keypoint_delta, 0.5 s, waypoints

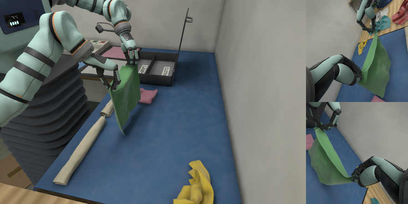R -135 286 486, 1 100 0, 100 -1 -1, 0, tips 12 37 103, 18 45 105, 3 44 104. L -90 286 666, 1 100 -1, -63 1 78, 0, tips 14 -35 103, 17 -46 104, 3 -48 104. Base. Camera 527, 0 58 81, 100 0 0

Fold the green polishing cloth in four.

R492472500498500500498500499t502509496i499492497m500498499 L494471499498500501498501502t500492497i500506498m500502499 B500500500
